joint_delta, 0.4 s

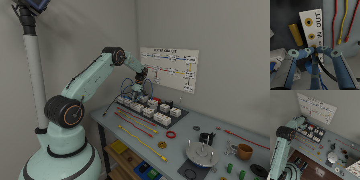R joints -14 49 67 12 67 -132, 543 197 75, -21 17 -96, -74 61 27, 7, tips 0 -11 145, 11 6 145, -9 5 146. Torso joints 274. Base. Camera -154 -593 590, 62 69 -38, 73 -68 -5

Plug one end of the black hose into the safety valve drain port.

R500506497501498499507t500520488i474486481m526486480 B500500500
